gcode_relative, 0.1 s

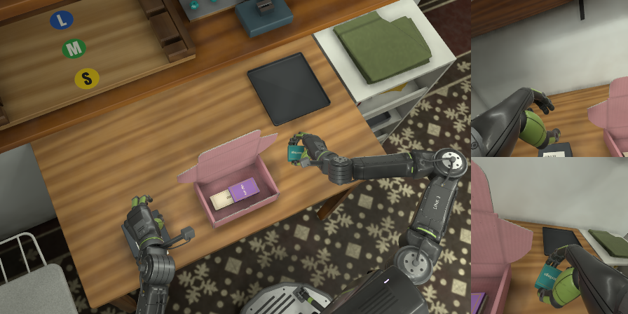R 493 -304 118, 32 26 -91, 76 -64 9, 47, tips 16 17 124, 23 79 125, 6 78 125, -10 42 56, -22 42 51. L 592 167 272, 29 -41 -87, -95 -2 -31, 36, tips 15 -21 124, 24 -72 125, 6 -73 125, -10 -40 66, -21 -39 59. Base. Camera 241 292 1526, 24 -29 -93, -66 -75 6

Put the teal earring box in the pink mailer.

T1 G91 G1 X-0.5 Y26.6 Z3.1 A0.2 B-0.4 C3.5 S32.0
T2 G91 G1 X3.7 Y-3.7 Z-1.0 A-2.3 B1.8 C-0.8 S35.9
